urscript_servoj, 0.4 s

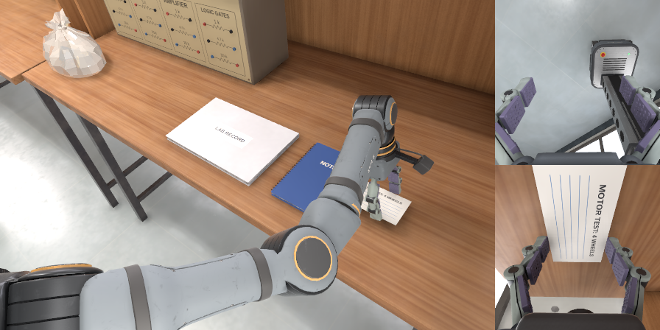R joints 27 63 54 40 -100 -78, 388 -705 43, -16 -16 -97, 71 -71 0, 76. L joints -2 134 119 129 -69 22, 402 336 228, 0 0 -100, 0 -100 0, 106. Torso joints 705. Camera -107 -461 722, 70 5 -71, -7 -99 -14
servoj([0.4710, 1.0917, 0.9499, 0.7026, -1.7495, -1.3698]) # right
rq_move(73) # right
servoj([-0.0317, 2.3319, 2.0785, 2.2536, -1.1990, 0.3870]) # left
rq_move(0) # left
set_torso([0.705])

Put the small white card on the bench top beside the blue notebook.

servoj([0.3745, 1.1949, 0.7405, 0.8217, -1.5701, -1.5425]) # right
rq_move(77) # right
servoj([-0.0362, 2.3381, 2.0764, 2.2573, -1.1948, 0.3840]) # left
